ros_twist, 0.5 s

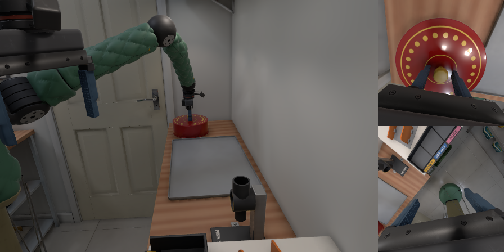R 637 80 1306, 0 0 -100, 0 -100 0, 110. L 178 1069 937, 0 0 -100, 57 -82 0, 52. Base. Camera 983 -77 1411, -54 76 -35, 82 56 -5

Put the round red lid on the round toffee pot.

right_twist: {linear: {x: 0.000, y: -0.001, z: 0.000}, angular: {x: 0.00, y: 0.00, z: 0.00}}
right_gripper: {position: 0.110}
left_twist: {linear: {x: -0.055, y: -0.042, z: 0.122}, angular: {x: 0.00, y: 0.00, z: 0.00}}
left_gripper: {position: 0.052}
cmd_vel: {linear: {x: 0.000, y: 0.000}, angular: {z: 0.000}}
